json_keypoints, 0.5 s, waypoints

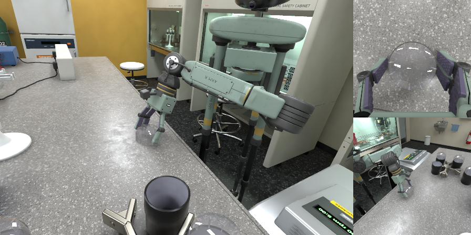R 595 -297 23, 34 -25 -91, -60 -80 0, 88. Camera 1141 -62 388, -86 -22 -45, -28 96 7
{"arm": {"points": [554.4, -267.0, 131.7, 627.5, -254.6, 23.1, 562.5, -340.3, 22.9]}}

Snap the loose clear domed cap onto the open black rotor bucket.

{"arm": {"points": [558.0, -265.6, 148.2, 626.9, -257.3, 39.0, 568.9, -334.9, 39.4]}}
